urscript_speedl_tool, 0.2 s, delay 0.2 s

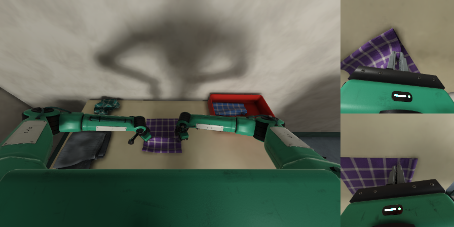R 69 758 321, -6 99 -12, 24 -10 -96, 2. L -171 761 316, 0 100 -2, -73 1 68, 10. Base. Head 0 54. Camera 817, 0 82 58, 100 0 0

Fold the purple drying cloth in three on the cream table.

speedl(in_tool([0.015, -0.053, 0.048, -0.07, -0.02, 0.10]), a=5) # right
rq_move(254) # right
speedl(in_tool([-0.036, 0.035, 0.053, 0.00, 0.00, 0.00]), a=5) # left
rq_move(242) # left
set_base([0.000, 0.000, 0.00])
set_head([0.00, 0.00])
